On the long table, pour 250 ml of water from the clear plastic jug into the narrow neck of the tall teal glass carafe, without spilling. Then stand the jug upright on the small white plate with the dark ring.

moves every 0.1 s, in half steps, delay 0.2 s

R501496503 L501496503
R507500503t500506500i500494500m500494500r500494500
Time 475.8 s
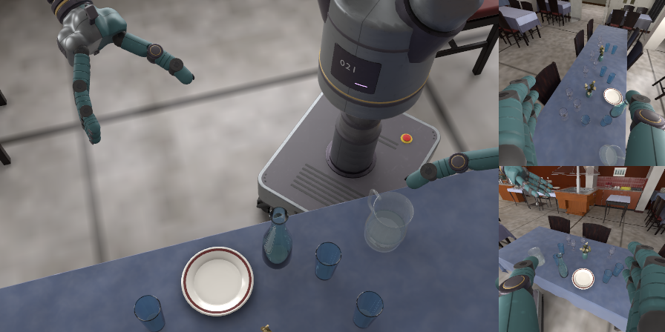C560 R433760445557537426421498438202t500381732i537616735m500616735r463616735e456667571 L590750365427551455444494583202t500620732i537383734m500383734r463383734e661636492

R518508503t500511500i500489500m500489500r500489500
R533520503501498503500t500511500i500489500m500489500r500489500
R548530504503498503500t500509499i500489499m500489499r500489499
R565542505505498504500t500507499i500489499m500489499r500489499
R578552505507496505500t500506500i500489500m500489500r500489500
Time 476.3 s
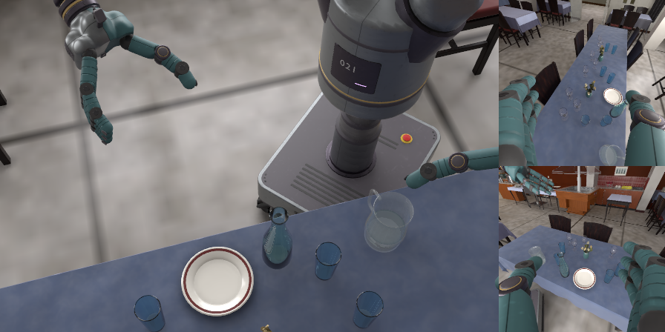C560 R438763446557538427422498438185t500392732i537605735m500605735r463605735e456667571 L590750365427551455444494583202t500620732i537383734m500383734r463383734e661636492

R586558507507496505500t500506500i500495500m500495500r500495500
R588560507507496505500t500507500i500496500m500496500r500496500
R587562509509496506500t500503500i500499500m500499500r500499500
R587562509509496506500t500503501i500495501m500495501r500495501
R589560508509494506500t500500499i500499500m500499500r500499500
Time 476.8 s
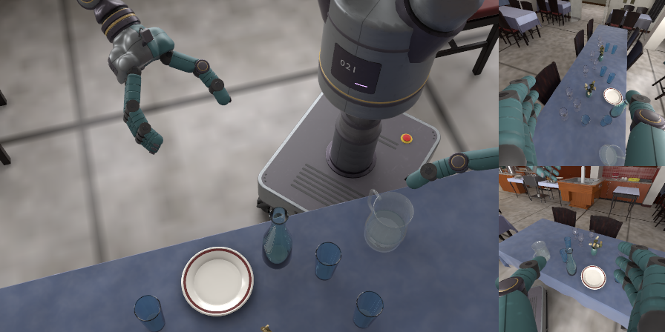C560 R459779447557543430423498436164t500401732i537593734m500593734r463593734e459664571 L590750364427551455444494583202t500620732i537383734m500383734r463383734e661636492

R590560506508494507500t500501500i500499500m500499500r500499500
R590562506508496507500t500509500i500496500m500496500r500496500
R589562508507496505500t500503500i500501500m500501500r500501500
R589562510507496505500t500505500i500498500m500498500r500498500
R588562507509496506500t500499500i500502500m500502500r500502500
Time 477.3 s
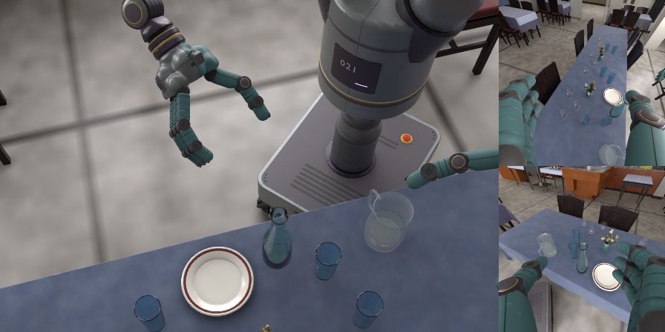C560 R483797448557550434425497434156t500406732i537590735m500590735r463590735e459664568 L590750364427551455444494583202t500620732i537383734m500383734r463383734e661636492

R588562507509496506500
R589560508507494505500
R588562507507496505500
R588562507509496506500e483538456
R587562509508496507500e480544458
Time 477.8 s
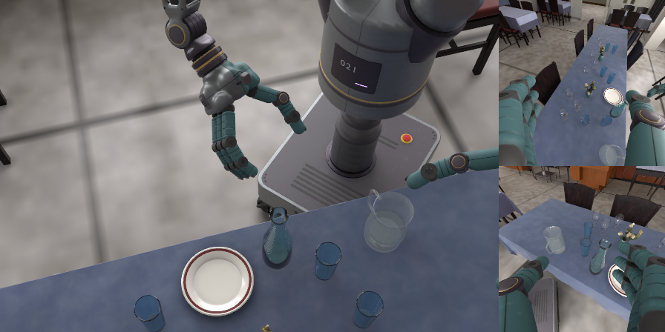C560 R507815449557555439428498431156t500406732i537591735m500591735r463591735e456670561 L590750364427551455444494583202t500620732i537383734m500383734r463383734e661636492

R588560507506496507500e473558461
R583558508507498505500e468570468
R577554507505498504500e470572468
R571550507505496504500e495548442
R567548505505496504500e525522411
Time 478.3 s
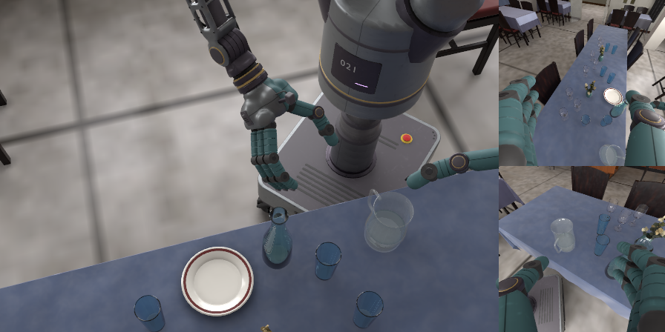C560 R530833450556562444430499429157t500406732i537591735m500591735r463591735e448685552 L590751364427551455444494583202t500620732i537383734m500383734r463383734e661636492

R565548500505498504500
R565554498506498507500
R566562497508496507500
R562564495508496507500
R553556496508498507500e563524407
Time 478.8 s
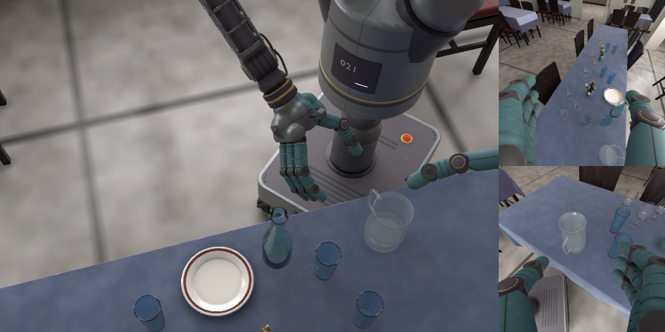C560 R549848450555566449432499426157t500406732i537591735m500591735r463591735e454693530 L590751364427551454444494583202t500620732i537383734m500383734r463383734e661636492

R540540497506498507500e552518430
R526526500e542510450
R515514500e528504468
R506506500501500503500e512502486
hold
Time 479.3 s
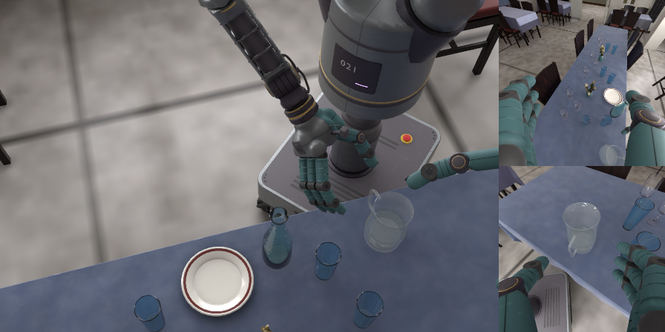C560 R560861449554570453434500425157t500406732i537591735m500591735r463591735e468699509 L590750364427551455444494583202t500620732i537383734m500383734r463383734e661636492

hold
hold
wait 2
R498494506 L499496504
hold
hold
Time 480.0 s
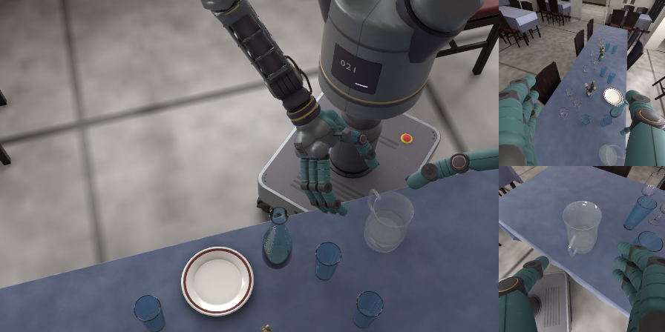C560 R561861449553571453434500425157t500406732i537591735m500591735r463591735e470699507 L590751364427551455444494583202t500620732i537383734m500383734r463383734e661636492

R501496503
hold
Rt500502500i500499500m500499500r500499500
R505500498t500508500i500493500m500493500r500493500
R515506491t500512500i500489500m500489500r500489500
R526512478i500489500m500489500r500489500
R536518469t500507500i500489500m500489500r500489500e532524459
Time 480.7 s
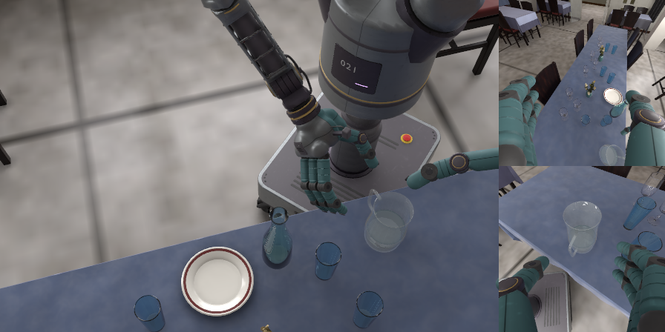C560 R561861449553571453434500425153t500408732i537589735m500589735r463589735e470699507 L590750364427551455444494583202t500620732i537383734m500383734r463383734e661636492

R549524459t500504500i500495500m500495500r500495500e544530449
R556528452t500505500i500496500m500496500r500496500e556534441
R559530450t500496500i500499500m500499500r500499500e560534442
R555528453t500504500i500494500m500494500r500494500e560532447
R545522462t500501499i500499500m500499500r500499500e554526457
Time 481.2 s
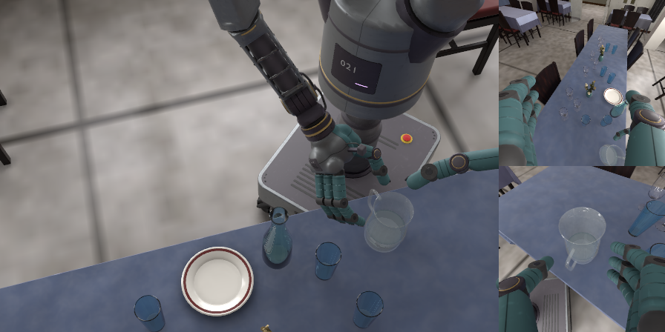C560 R572868439554570454435501424130t500419732i537576735m500576735r463576735e479706495 L590751364427551454444494583202t500620732i537383734m500383734r463383734e661636492

R534516470t500505500i500499500m500499500r500499500e543520468
R523510479t500511500i500495500m500495500r500495500e531514478
R519506486t500503500i500496500m500496500r500496500
R509500493t500504500i500495500m500495500r500495500
Rt500503500i500495500m500495500r500495500
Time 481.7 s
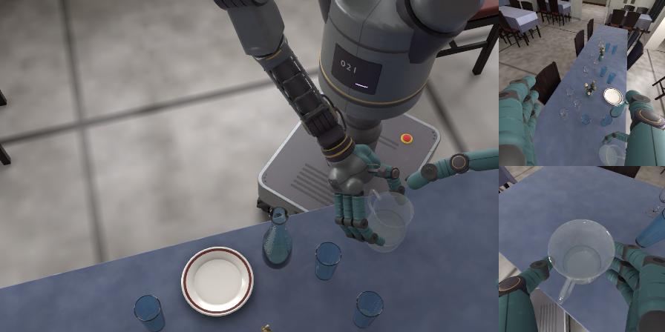C560 R583874428554571454435501424122t500423732i537573735m500573735r463573735e490713486 L590751364427551455444494583202t500620732i537383734m500383734r463383734e661636492

Ri500495500m500495500r500495500
Rt500504500i500495500m500495500r500495500
Rt500504500i500495500m500495500r500495500
Rt500504500i500495500m500495500r500495500
Rt500504500i500495500m500500499r500495500
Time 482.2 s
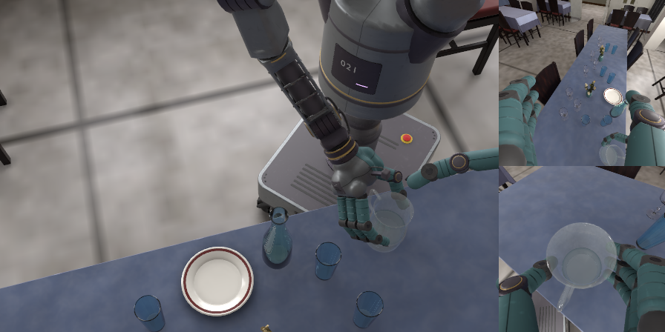C560 R585875427553571453434500425108t500429732i537565735m500565735r463565735e492713485 L590751364427551455444494583202t500620732i537383734m500383734r463383734e661636492

Rt500504500i500495500m500501500r500500499
R500498504t500500499i500495500r500501500
Ri500495500
Ri500495500
Ri500495500
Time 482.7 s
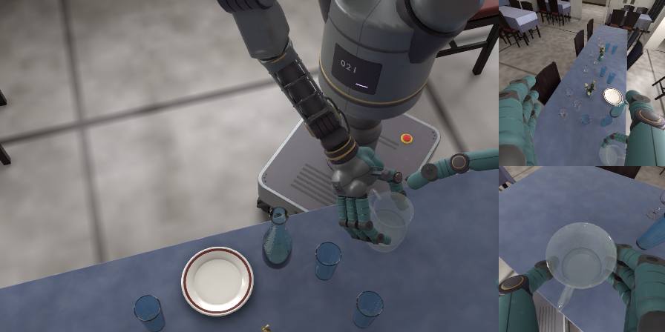C560 R585875427553571453434500425105t500432732i537558735m500565735r463564734e493713484 L590751364427551455444494583202t500620732i537383734m500383734r463383734e661636492

R499496502i500495500
R497486501i500499500
R497474501t500510500i500496499m500495500r500495500
R493456497t500519498i500492498m500491499r500491499
R487442490t500526497i500488498m500488499r500488499e479460526
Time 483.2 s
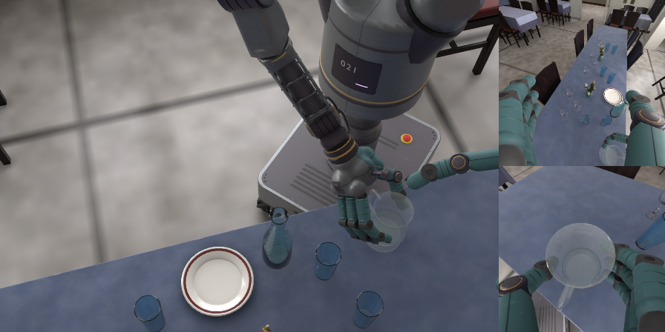C560 R584874427553571453434500425106t500431731i537553735m500565735r463563735e492712485 L590751364427551455444494583202t500620732i537383734m500383734r463383734e661636492

R480422481497498501500i500488498e467450539
R471402475497496503500t500524496i500484497m500486498r500486498
R464396471496494505500
R461398467495496507500
R458402466493496508500e475444552
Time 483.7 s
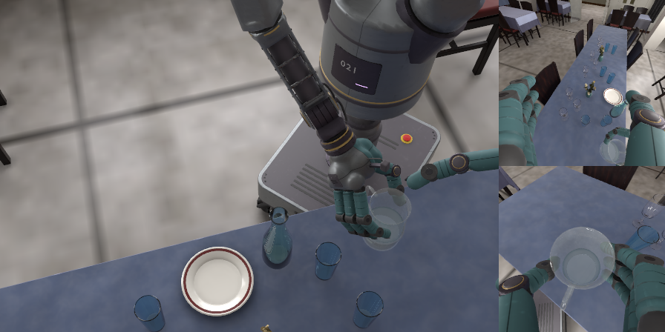C560 R579856422552571453435498424098t500436732i537552734m500562735r463560735e489699492 L590751364427551455444494583202t500620732i537383734m500383734r463383734e661636492

R456402465489496511500e474448554
R447406466488496513500e479454552
R445408465487494512500e482456551
R441412465486494514500e482462549
R434416465485496516500e483466547
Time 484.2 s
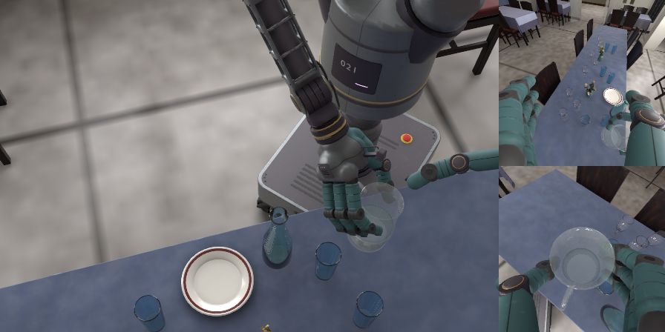C560 R567832413546573450439486422098t500436732i537552734m500562734r463560734e485680507 L590751364427551455444494583202t500620732i537383734m500383734r463383734e661636492

R429422467485496516500
R424428469484496517500
R419438471482494517500
R412444471482494519500
R405454474482496519500
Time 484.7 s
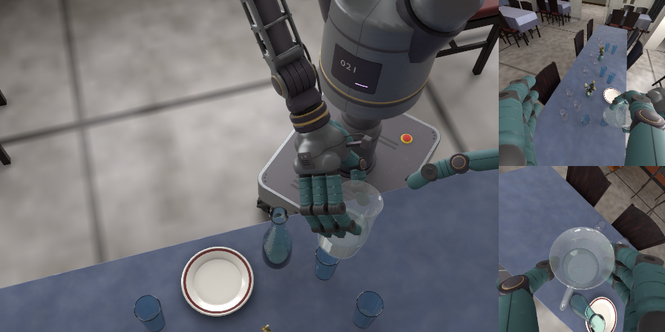C560 R548813403538573443447467422098t500436731i537552734m500561734r463559734e481669521 L590751364427551455444494583202t500620732i537383734m500383734r463383734e661636492

R406458477482496517500
R400470481482496519500
R397478482480496518500e487504516
R400490486481496516500e490506509
R403500489482496517500e494508498
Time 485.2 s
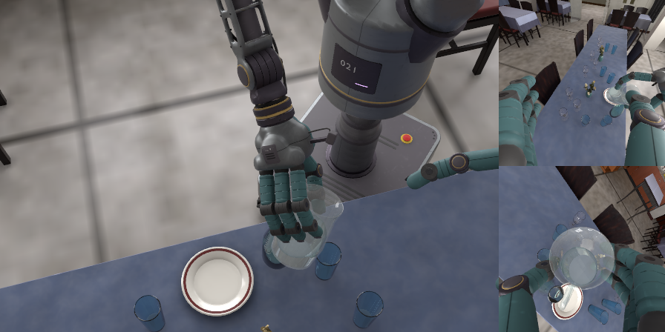C560 R522804395529569434459447426098t500435731i537551734m500561734r463559734e473667531 L590751364427551455444494583202t500620732i537383734m500383734r463383734e661636492

R415510492484496517500e505504487
R422518495485498516500e512506475
R434524497486500514500e515508469
R444528499487500512500e517512464
R459530501488500513500e516516461
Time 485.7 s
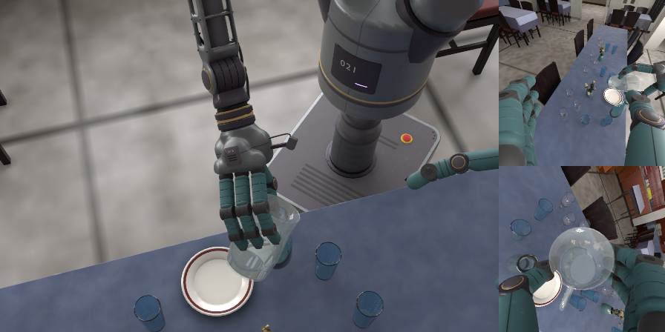C560 R498808391524563426471432433098t500435731i537551734m500561734r463559734e469671533 L590751364427551455444494583202t500620732i537383734m500383734r463383734e661636492

R469532502491500511500e511520461
R479528504493500508500e512518464
R487522506493500506500e511518468
R495516507495500507500e508516475
R498508506
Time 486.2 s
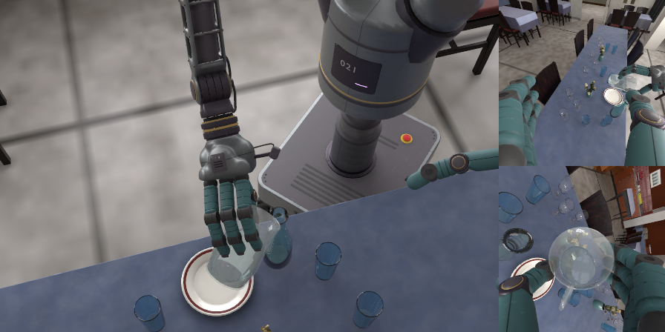C560 R489818391521558421477424439098t500435731i537551734m500561734r463559734e470676526 L590751364427551455444494583202t500620732i537383734m500383734r463383734e661636492

R499502504
hold
hold
hold
R500492506497500503500
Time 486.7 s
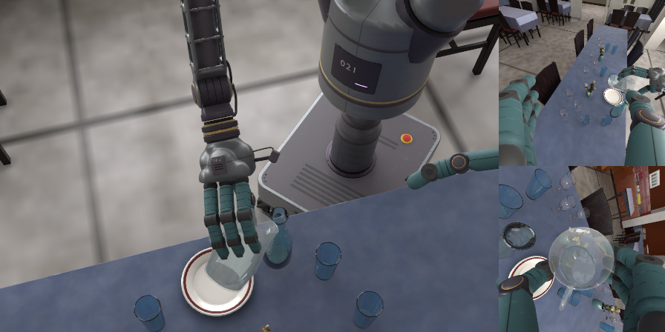C560 R488821391519558421479423439098t500435731i537551734m500560734r463558734e470678523 L590751364427551455444494583202t500620732i537383734m500383734r463383734e661636492

hold
hold
hold
R501494507497500501500
R504496510497500503500e510502487
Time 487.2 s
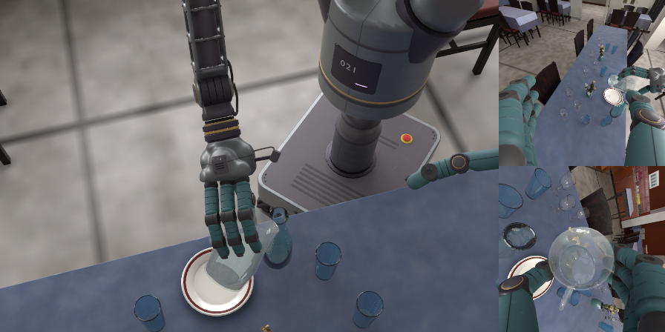C560 R488820391519557420479423440098t500435731i537551734m500560734r463558734e471677522 L590751364427551455444494583202t500620732i537383734m500383734r463383734e661636492

R510496513495500502500e521498480
R516496515494500504500e529494475
R519498518493500506500e530494473
R518498520493500508500e531496472
R519500523493500508500e534498470
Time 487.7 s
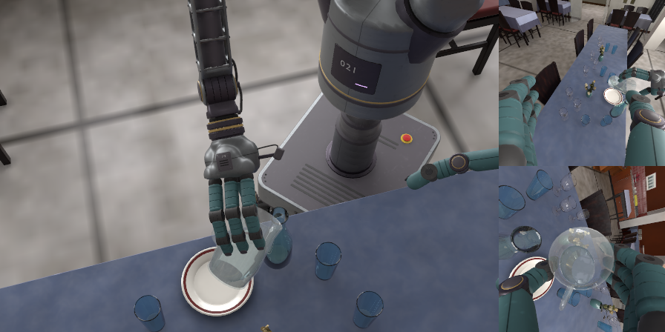C560 R491821393518555419481421442098t500435731i537551734m500560734r463558734e474676520 L590751364427551455444494583202t500620732i537383734m500383734r463383734e661636492

R518500520490500509500e534502469
R517498518487500510500e533506466
R513496516487500510500e531508465
R510494513489500511500e531508467
R507494509489500511500e531510467
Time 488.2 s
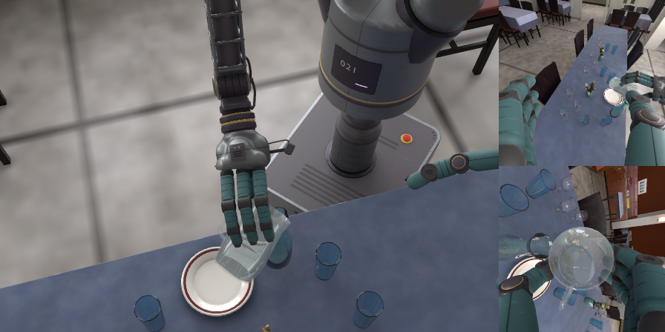C560 R495822397514549414487415449098t500434731i537551734m500560734r463558734e483675513 L590751364427551455444494583202t500620732i537383734m500383734r463383734e661636492

R503492508487500510500e537512463
R503492508488500508500e542512461
R502490505490500509500e545510462
R501490503490502509500e543512463
R499490502493502508500e536512469
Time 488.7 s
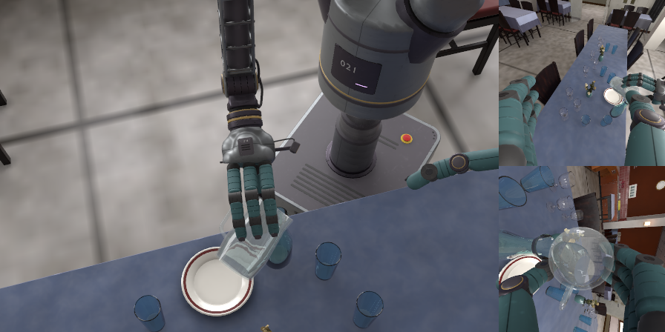C560 R497822399511542410494410457098t500434731i537551734m500560734r463558734e492676505 L590751364427551455444494583202t500620732i537383734m500383734r463383734e661636492

R499492502493500506500e528512474
R499492502494500504500e522512479
R497494503e523512481
R499492502497502503500e525510482
R499494504497502503500e525510482
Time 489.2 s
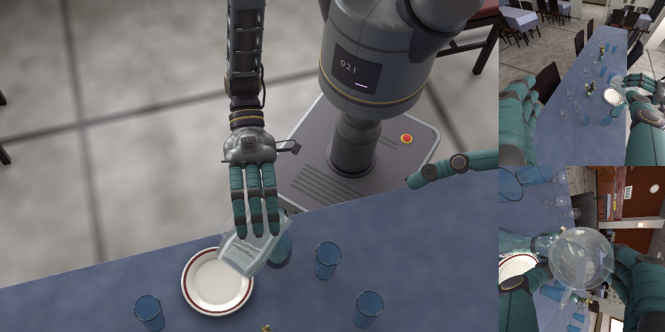C560 R496821398509538408498408462098t500434731i537550734m500560734r463558734e500678498 L590751364427551455444494583202t500620732i537383734m500383734r463383734e661636492

R500494504497500503500e525510480
R500494504497500503500e525510482
Re525510482
Re526512483
R500492504497500503500e526512483
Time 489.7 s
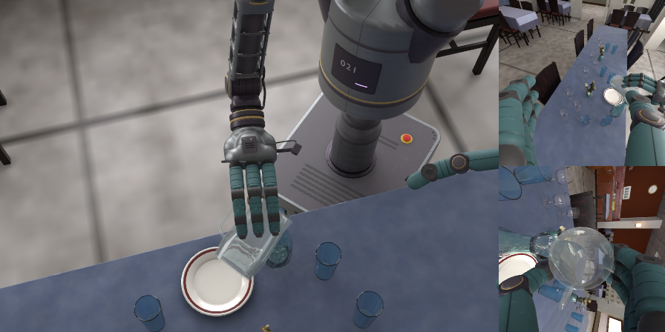C560 R496821398509537407499407463098t500434731i537550734m500560734r463558734e506679495 L590751364427551455444494583202t500620732i537383734m500383734r463383734e661636492

Re526512483
R501492503497502503500e526512483
R499494504497502503500e526514483
Re526516483
R500492504497500503500e526514483
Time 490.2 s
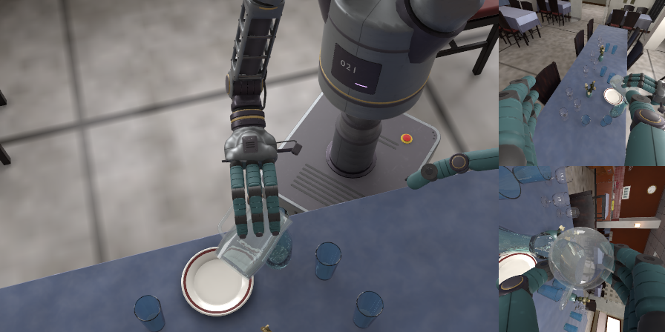C560 R496821398508536407500407464098t500434731i537550734m500560734r463558734e513680491 L590751364427551455444494583202t500620732i537383734m500383734r463383734e661636492

Re526514483
R501494503495500502500e525516482
R499494504e529518482
Re531516482
R500492504497502503500
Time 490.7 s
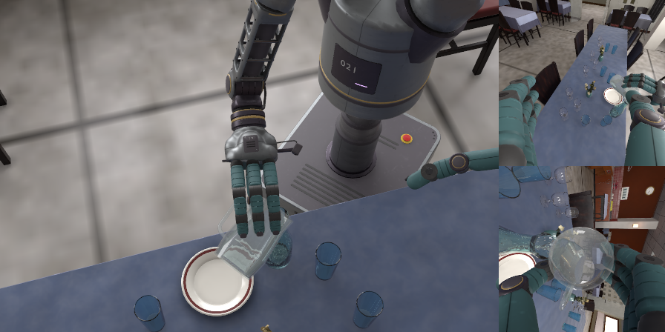C560 R496821399508535407501406465098t500434731i537550734m500560734r463558734e520683488 L590751364427551455444494583202t500620732i537383734m500383734r463383734e661636492

R500494504
R500494504497500503500
R499492504497500503500
R499492504497500503500
hold
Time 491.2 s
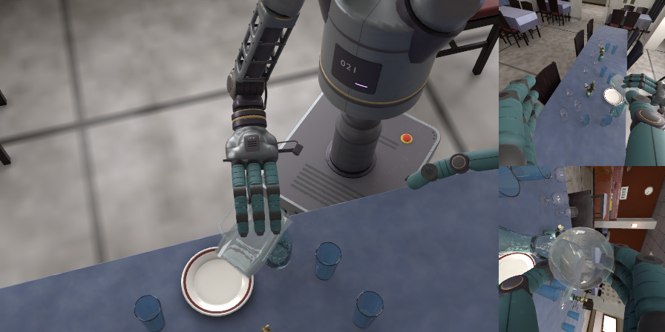C560 R497821399508534406502406466098t500434731i537550734m500560734r463558734e524684486 L590751364427551455444494583202t500620732i537383734m500383734r463383734e661636492

R501492503495500502500
hold
R500494504497500503500
R500494506497500503500
hold
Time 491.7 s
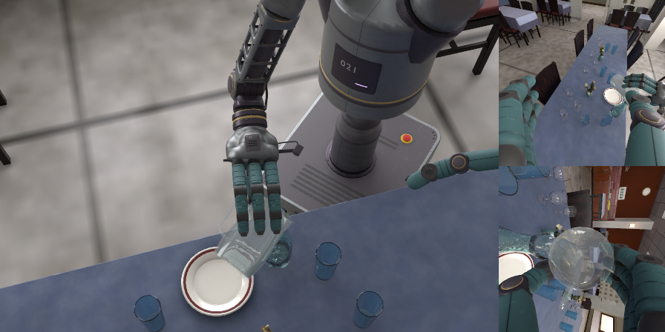C560 R497820398507532406503405468098t500434731i537550734m500560734r463558734e524685485 L590751364427551455444494583202t500620732i537383734m500383734r463383734e661636492

R500494504
R501494503497500501500
hold
hold
hold
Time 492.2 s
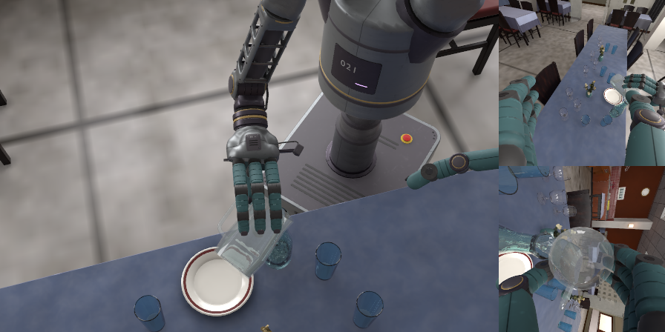C560 R497820399507531405504405469098t500434731i537550734m500560734r463558734e524686485 L590751364427551455444494583202t500620732i537383734m500383734r463383734e661636492

R500492506497500503500
hold
R500492504497500503500
R500492504497500503500e507514492
R500494504495500502500e516516487
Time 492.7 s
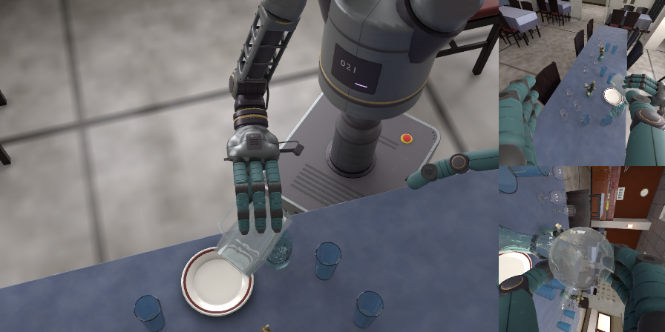C560 R497820399506531405505405470098t500434731i537550734m500560734r463558734e524686484 L590751364427551455444494583202t500620732i537383734m500383734r463383734e661636492

R500494504e523518486
R499492504497500503500e528518485
R500492504497500503500e527516487
Re517514490
R499494504497502503500
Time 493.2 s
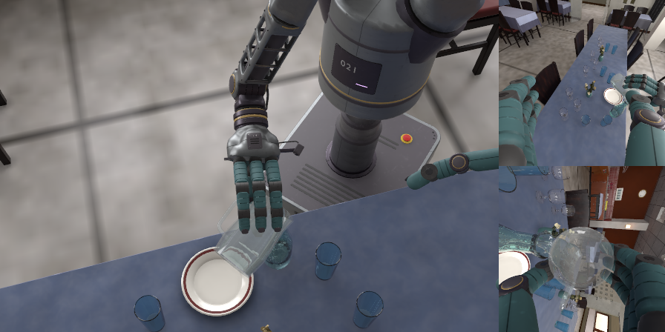C560 R497819399506529404506404471098t500434731i537550734m500560734r463558734e529689482 L590751364427551455444494583202t500620732i537383734m500383734r463383734e661636492

hold
R500494504497500503500
R502494505
R502494505497500503500
R502494505
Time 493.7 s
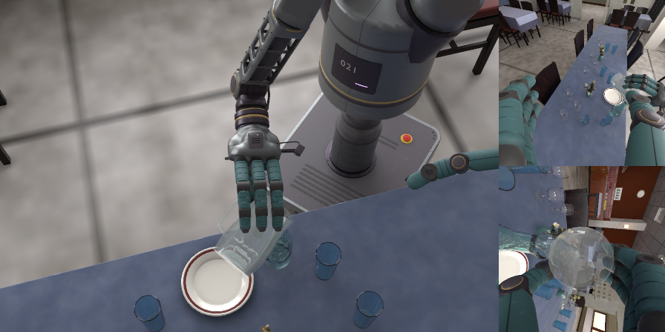C560 R497819399506528404508404473098t500434731i537550734m500560734r463558734e531690481 L590751364427551455444494583202t500620732i537383734m500383734r463383734e661636492

R501494507
R500494506498500499500
R499496504501500496500
R497500503507500492500
R496500500513500490500
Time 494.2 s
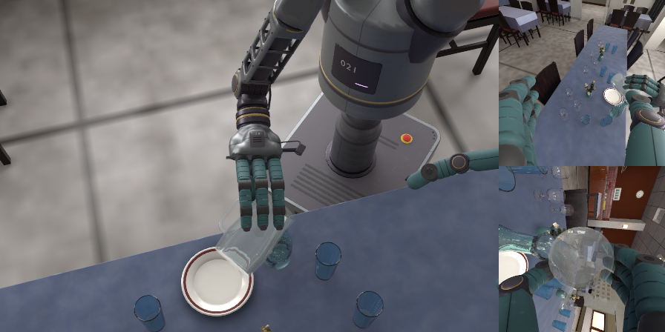C560 R498819400506527404507404473098t500434731i537550734m500560734r463558734e532690481 L590751364427551455444494583202t500620732i537383734m500383734r463383734e661636492

R494498498518500488500
R493496495519500484500
R489492491519500484500
R484486487519500484500
R481480484519500486500
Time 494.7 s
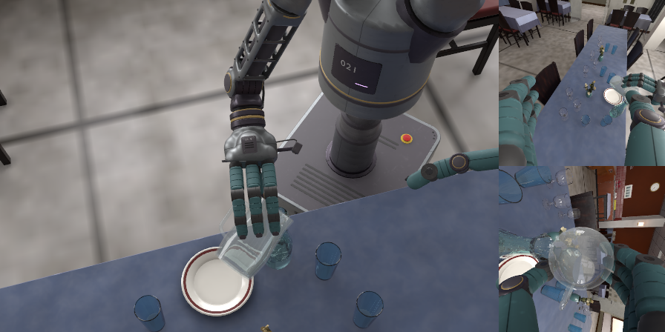C560 R496821398510540409495409459098t500434731i537550734m500560734r463558734e529683485 L590751364427551455444494583202t500620732i537383734m500383734r463383734e661636492

R479480483515500489500
R483482484512500492500e472480521
R486484488509500493500e468486520
R490486494506500496500e478492513
R494492500503500499500e490500503
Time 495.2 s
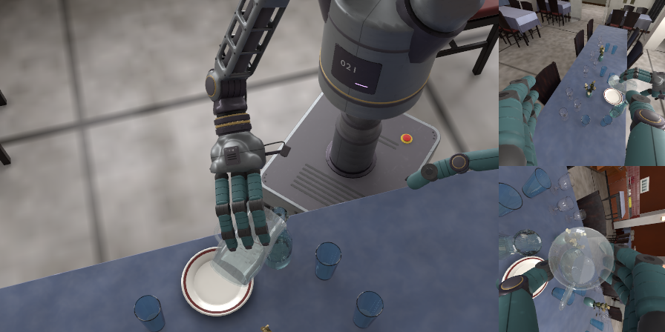C560 R492819393516552416484418445098t500434731i537550734m500560734r463558734e523674492 L590751364427551455444494583202t500620732i537383734m500383734r463383734e661636492

R497492501500500500500e496504499
Re500506496
hold
hold
hold
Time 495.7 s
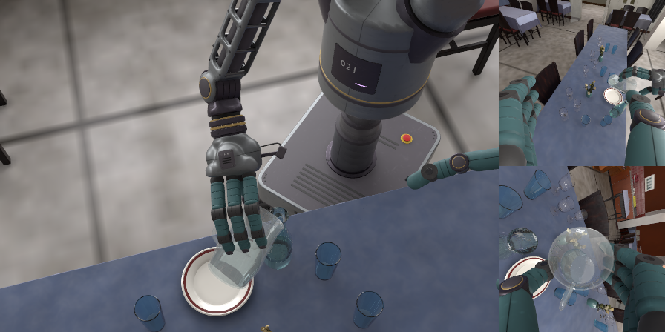C560 R491818392517555418482420443098t500434731i537550734m500560734r463558734e520672495 L590751364427551455444494583202t500620732i537383734m500383734r463383734e661636492

R494496504501502498500
R486498503504504495500
R476502501509506493500
R465504501513506488500
R459506501515510484500
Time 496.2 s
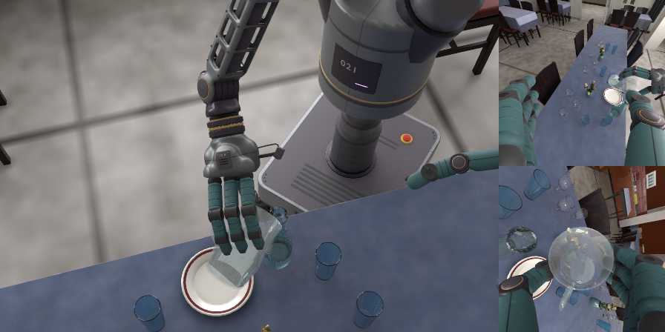C560 R489819392517556419479422441098t500434731i537550734m500560734r463558734e519672495 L590751364427551455444494583202t500620732i537383734m500383734r463383734e661636492

R456510502518512481500
R462512502521514480500
R464514505522514479500
R468518504520516478500
R470524505518516477500e481538482
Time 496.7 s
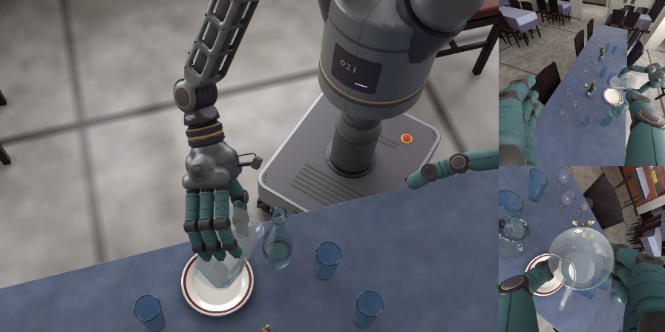C560 R479824391521567429460440431098t500434731i537550734m500560734r463558734e511673497 L590751364427551455444494583202t500620732i537383734m500383734r463383734e661636492

R474528505516516476500
R476532505516516476500
R479536504516516476500
R478540506514516476500
R480546507512516475500
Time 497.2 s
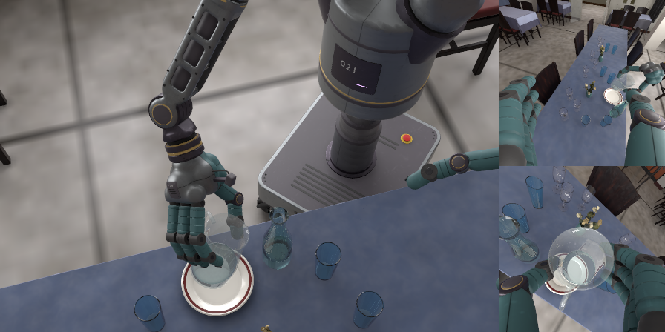C560 R472833392528574439438466429098t500434731i537551734m500560734r463558734e506682493 L590751364427551455444494583202t500620732i537383734m500383734r463383734e661636492

R480552507512518475500e465574475
R481562505512518477500e467580476
R483566504508516480500e465584479
R489564506503512488500e469572485
R493554506500510496500e478552491
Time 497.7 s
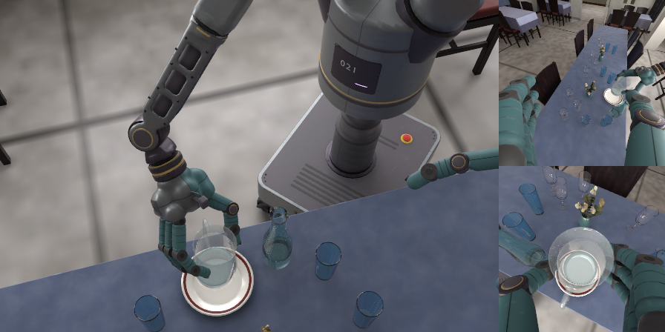C560 R468849393538575446423493436098t500434731i537551734m500560734r463558734e497700487 L590751364427551454444494583202t500620732i537383734m500383734r463383734e661636492

R496536505
R499520504
R500506504
hold
hold
